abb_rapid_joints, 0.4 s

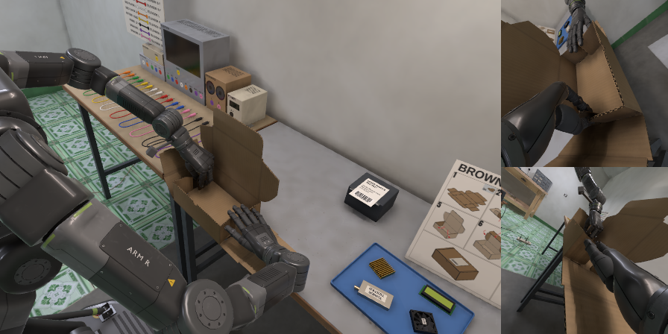R joints 26 47 -45 61 137 -65 -110, 427 -249 796, 13 52 -85, 20 82 53, 30, tips 55 104 75, 26 144 96, 5 153 103, -16 147 95, -40 123 85. L joints 73 25 -104 87 68 -31 -8, 473 7 837, 17 5 -98, -26 97 0, 1, tips 14 -34 124, 23 -49 125, 9 -52 125, -10 -43 56, -22 -42 51. Torso joints 364. Base. Camera -13 -678 1555, 57 55 -61, 72 -69 6
T_ROB_R: MoveAbsJ [26.2,46.6,-44.8,61.2,136.9,-65.4,-109.8], vmax, fine, tool0;
T_ROB_R: g_MoveTo 29.6;
T_ROB_R: Set_thumb [55.5,103.6,74.6];
T_ROB_R: Set_index [26.1,143.7,96.2];
T_ROB_R: Set_middle [4.6,152.8,102.5];
T_ROB_R: Set_ring [-16.4,146.7,95.4];
T_ROB_R: Set_little [-40.1,122.7,85.3];
T_ROB_L: MoveAbsJ [72.6,25.0,-104.0,86.8,67.9,-30.9,-7.5], vmax, fine, tool0;
T_ROB_L: g_MoveTo 1.5;
T_ROB_L: Set_thumb [14.0,-34.3,124.3];
T_ROB_L: Set_index [22.8,-49.3,125.3];
T_ROB_L: Set_middle [8.6,-52.2,125.0];
T_ROB_L: Set_ring [-10.0,-42.6,55.8];
T_ROB_L: Set_little [-22.0,-41.6,50.7];
Set_torso [364.1];
Set_base [0.0,0.0,0.0];

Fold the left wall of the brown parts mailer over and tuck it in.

T_ROB_R: MoveAbsJ [26.7,46.5,-46.1,61.1,135.1,-64.7,-109.1], vmax, fine, tool0;
T_ROB_R: g_MoveTo 14.8;
T_ROB_R: Set_thumb [55.6,103.6,74.6];
T_ROB_R: Set_index [31.6,131.9,108.0];
T_ROB_R: Set_middle [4.3,152.7,102.5];
T_ROB_R: Set_ring [-22.2,141.4,101.6];
T_ROB_R: Set_little [-40.0,123.3,84.7];
T_ROB_L: MoveAbsJ [72.5,24.8,-104.1,86.5,68.2,-30.8,-7.8], vmax, fine, tool0;
T_ROB_L: g_MoveTo 38.4;
T_ROB_L: Set_thumb [14.7,-16.9,124.3];
T_ROB_L: Set_index [23.3,-72.9,125.7];
T_ROB_L: Set_middle [7.4,-73.5,124.9];
T_ROB_L: Set_ring [-9.9,-40.6,63.4];
T_ROB_L: Set_little [-21.1,-39.4,57.3];
Set_base [0.0,0.1,0.0];
